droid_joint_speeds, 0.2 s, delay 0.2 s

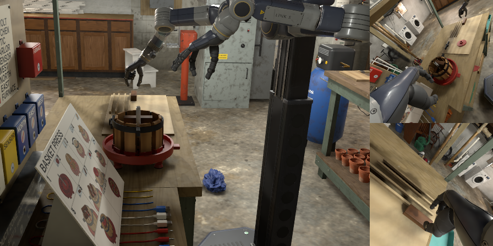R joints 35 78 118 53 -54 -65 -105, 438 -618 86, 2 1 -100, 100 -8 2, 21, tips 15 22 124, 15 72 125, 7 43 74, -10 40 66, -21 39 59. L joints 98 97 -79 114 119 -66 -31, 369 302 351, -1 0 -100, -70 72 1, 66, tips 15 -31 124, 21 -81 125, 4 -145 110, -15 -129 111, -32 -113 97. Torso joints 730. Base. Camera 752 1437 621, -26 -90 -34, -96 27 4

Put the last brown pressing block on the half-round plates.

[0.02, -0.01, 0.00, -0.03, 0.00, 0.02, 0.03, 0.78, 0.000, 0.000, 0.000, 0.000, 0.000, 0.000, 0.000, 0.000, 0.000, 0.000, 0.000, 0.000, 0.000, 0.000, 0.000, 0.00, 0.00, 0.00, 0.01, 0.00, 0.00, 0.01, 0.31, 0.000, 0.000, 0.000, 0.000, 0.000, 0.000, 0.000, 0.000, 0.000, 0.000, 0.000, 0.000, 0.000, 0.000, 0.000, 0.000, 0.000, 0.000, 0.00]
